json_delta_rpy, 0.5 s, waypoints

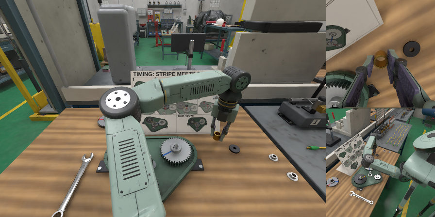R 703 -113 64, 0 0 -100, -30 -95 0, 27. Base. Camera 242 19 484, 80 18 -57, 22 -98 0

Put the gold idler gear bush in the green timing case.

{"arm": {"position": {"x": -60.0, "y": 82.9, "z": 50.5}, "rotation": {"roll": 0.3, "pitch": 0.1, "yaw": 22.0}, "grip": 0.15}}
